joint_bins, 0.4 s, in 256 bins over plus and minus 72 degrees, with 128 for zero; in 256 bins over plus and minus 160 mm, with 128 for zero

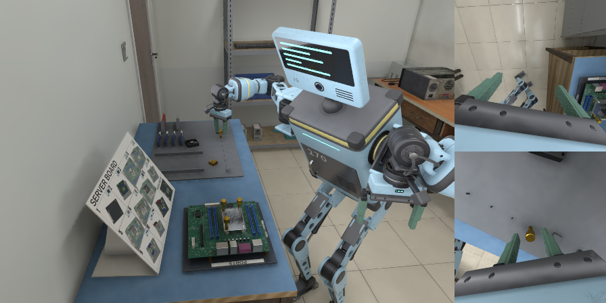R joints 119 126 -85 118 -87 91 -23, 206 -608 52, 0 0 -100, 26 -97 0, 44. L joints 152 75 -88 118 113 -114 93, 380 379 225, -1 0 -100, 71 -71 -1, 110. Torso joints 331. Base. Camera 1043 647 751, -50 -72 -48, -82 58 -1

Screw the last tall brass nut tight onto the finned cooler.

128 128 128 128 128 128 128 8 128 128 128 128 128 128 128 255 128 128 128 128
